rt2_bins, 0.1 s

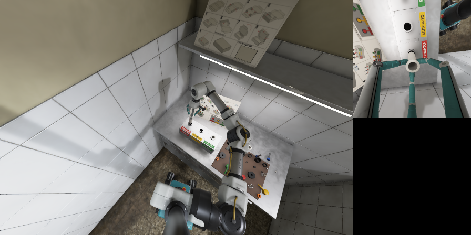R 600 68 265, -3 4 -100, -56 83 4, 25, tips 0 -18 199, 17 10 199, -16 9 199. Base. Camera 50 18 1095, 51 17 -85, 31 -95 0

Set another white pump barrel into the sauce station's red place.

0 128 128 123 128 128 128 240 128 128 128 128 128 128 128 128 128 128 128 128
